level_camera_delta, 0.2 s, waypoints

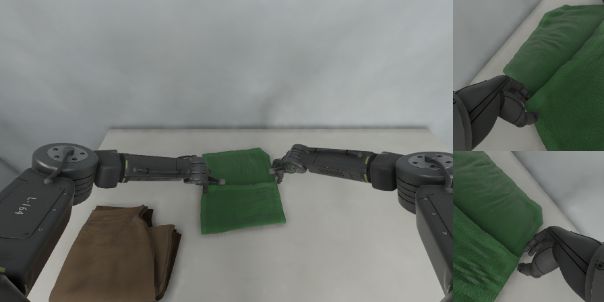R 196 668 444, 3 98 -19, -12 19 97, 23, tips 12 21 105, 18 57 105, 3 57 105, -11 58 102, -23 59 92. L -74 669 401, -1 98 -20, -6 -20 -98, 24, tips 13 -21 105, 18 -58 105, 3 -58 106, -11 -58 102, -24 -60 92. Base. Head 0 49. Camera 1499, 0 75 66, 100 0 0

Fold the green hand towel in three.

R501496519511505501504t500499500i500501500m500501500r500501500l500501500 L497496524511500499505t500502500i500499500m500499500r500499500l500499499 B500500500
